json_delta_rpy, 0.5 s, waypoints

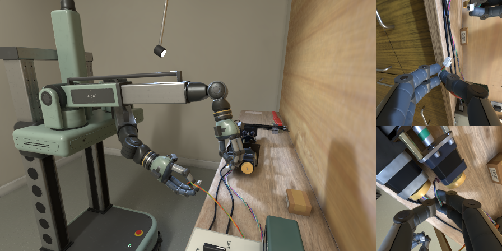R 759 -213 918, 28 -22 -93, 77 -53 35, 0, tips 0 -2 144, 12 1 146, -12 2 145. L 651 -310 866, 91 -11 -39, 36 -21 91, 0, tips 0 9 146, 12 -6 148, -12 -4 147. Camera 813 -854 1224, -30 92 -27, 95 31 0

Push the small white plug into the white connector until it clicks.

{"right": {"position": {"x": 0.2, "y": 0.1, "z": 0.0}, "rotation": {"roll": -0.2, "pitch": 0.3, "yaw": -0.1}, "thumb": {"thumb_x": 0.0, "thumb_y": 7.5, "thumb_z": -3.5}, "index": {"index_x": 0.0, "index_y": -7.9, "index_z": -4.0}, "middle": {"middle_x": 0.0, "middle_y": -6.9, "middle_z": -3.2}}, "left": {"position": {"x": 24.9, "y": 54.7, "z": 20.6}, "rotation": {"roll": 17.8, "pitch": -4.4, "yaw": -5.7}, "thumb": {"thumb_x": 0.0, "thumb_y": -6.2, "thumb_z": -2.6}, "index": {"index_x": 0.0, "index_y": 5.4, "index_z": -2.5}, "middle": {"middle_x": 0.0, "middle_y": 5.2, "middle_z": -2.4}}}
